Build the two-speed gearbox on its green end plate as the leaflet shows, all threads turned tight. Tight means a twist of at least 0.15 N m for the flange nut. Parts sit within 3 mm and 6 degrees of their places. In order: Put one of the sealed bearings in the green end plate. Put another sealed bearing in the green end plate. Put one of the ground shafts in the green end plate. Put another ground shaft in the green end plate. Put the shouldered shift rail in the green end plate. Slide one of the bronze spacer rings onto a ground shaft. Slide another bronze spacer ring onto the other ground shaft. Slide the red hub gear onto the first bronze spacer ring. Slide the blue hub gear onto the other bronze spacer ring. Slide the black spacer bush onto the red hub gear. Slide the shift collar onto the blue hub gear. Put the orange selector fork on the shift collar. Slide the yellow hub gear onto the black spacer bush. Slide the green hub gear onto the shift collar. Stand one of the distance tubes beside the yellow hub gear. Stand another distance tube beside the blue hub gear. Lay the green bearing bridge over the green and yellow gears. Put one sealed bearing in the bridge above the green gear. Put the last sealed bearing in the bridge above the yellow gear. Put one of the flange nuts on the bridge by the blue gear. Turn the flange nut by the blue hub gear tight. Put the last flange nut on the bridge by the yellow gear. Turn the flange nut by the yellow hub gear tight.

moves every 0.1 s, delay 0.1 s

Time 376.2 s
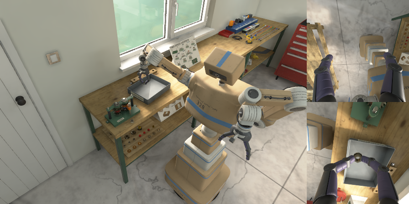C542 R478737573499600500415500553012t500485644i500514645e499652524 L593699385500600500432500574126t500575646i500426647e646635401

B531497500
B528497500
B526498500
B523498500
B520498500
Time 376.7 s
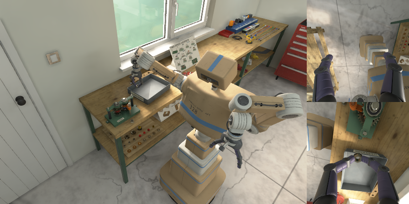C542 R465737563500600500415500553012t500485644i500514645e486652514 L580699375500600500432500573126t500575646i500426647e634635391

B518498500
B515499500
B511499500
B508499500
B506500500
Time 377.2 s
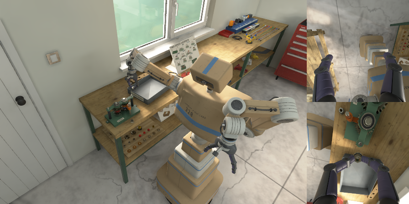C542 R457737557500600500415500553012t500485644i500514645e479652509 L573699369500600500432500573126t500575646i500426647e627635385

hold
hold
hold
hold
hold
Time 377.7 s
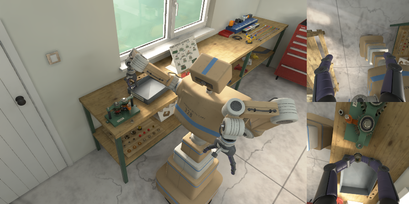C542 R457737556500600500415500553012t500485644i500514645e478652508 L572699368500600500432500573126t500575646i500426647e625635384

R499505500
R498512500
R498512501
R498509501
R500506501t500528485i500457468
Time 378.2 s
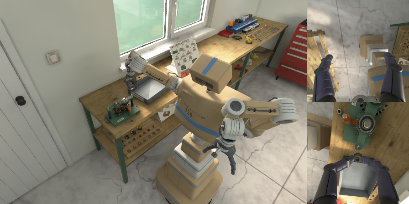C542 R455741556500600500415500553012t500485644i500514645e476654508 L572699368500600500432500573126t500575646i500426647e625635384

R501503500
hold
hold
R501498500
hold
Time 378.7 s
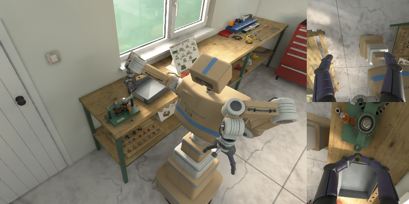C542 R455744556500600500415500553012t500485645i500513644e475656508 L572699368500600500432500573126t500575646i500426647e625635384

hold
R500502497
R498506494
R497510494
R497511495500500500500
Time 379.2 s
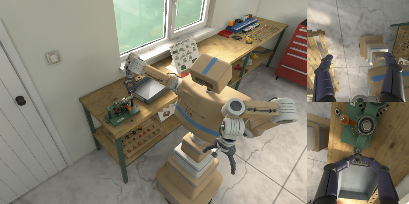C542 R454746555500600500415500553012t500485645i500513644e474657507 L572699368500600500432500573126t500575646i500426647e625635384

R499510498
R501507499
R502505500
R502504500
R501504500
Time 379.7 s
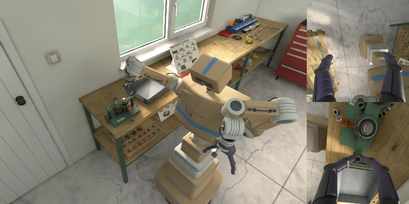C542 R453751554500600500415500553012t500485645i500513644e472660507 L572699368500600500432500573126t500575646i500426647e625635384

R501502500
hold
hold
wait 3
R501500500500514500500
R501500500500530500500
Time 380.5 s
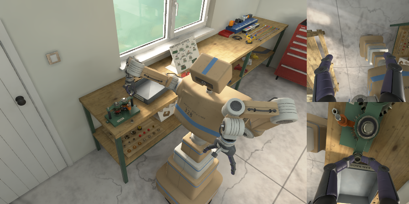C542 R453752554500600500415500553012t500485645i500513644e471661507 L572699368500600500432500573126t500575646i500426647e625635384

R501500499500542500500e504493502
R501500499500549500500
R501500499500552501500
R501500499500553501500
R501500499500553500500e505492504
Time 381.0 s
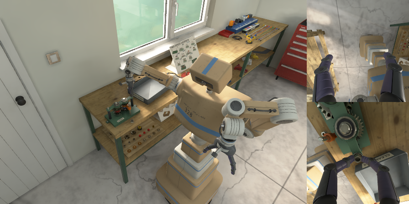C542 R453752554500600500476500597012t500485644i500514644e473658508 L572699368500600500432500573126t500575646i500426647e625635384

R501500499500552500500
R501500499500552500500
R501500499500552500500
R500500499500553501500
R500500499500553501500e505492506
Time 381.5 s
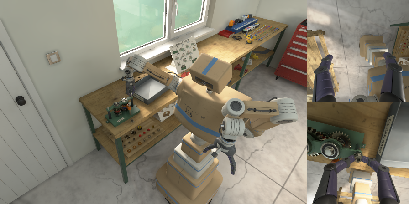C542 R453752554501600500567499574012t500485644i500514644e475654511 L572699368500600500432500573126t500575646i500426647e625635384

R500500499500553500500
R500500499500553500500
R500500499500553500500
R500500499500552500500e506493507
R500500500500552500500
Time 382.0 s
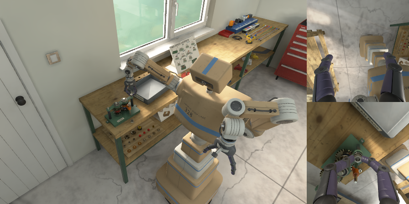C542 R453752554501600500599499483012t500485644i500514644e478650514 L572699368500600500432500573126t500575646i500426647e625635384

R500500500500553501500
R500500500500553501500
R500500500500553500500
R500500500500554500500e505494509
R500500500500553500500
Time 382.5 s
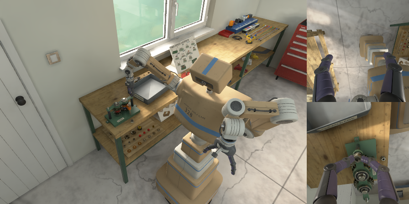C542 R453752554500600500541500409012t500485645i500513644e481647518 L572699368500600500432500573126t500575646i500426647e625635384

R500500500500552500500
R500500500500552500500
R500500500500552501500
R501500500500553501500e506495511
R501500500500553500500
